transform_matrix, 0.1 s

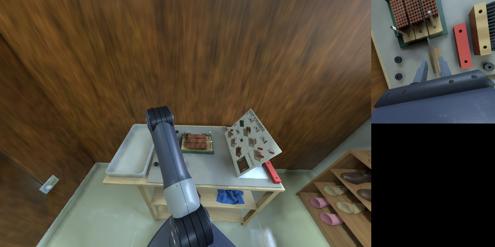R 554 -315 925, -26 -30 -92, -66 75 -6, 30. Base. Camera 2 89 1566, 54 -58 -61, -73 -68 0
matrix: -0.704 -0.662 -0.257 0.554 -0.594 0.747 -0.298 -0.315 0.390 -0.057 -0.919 0.925; gripper: 0.030
base: 0.000 0.000 0.000

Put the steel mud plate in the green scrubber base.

matrix: -0.694 -0.659 -0.290 0.553 -0.599 0.752 -0.275 -0.313 0.399 -0.018 -0.917 0.912
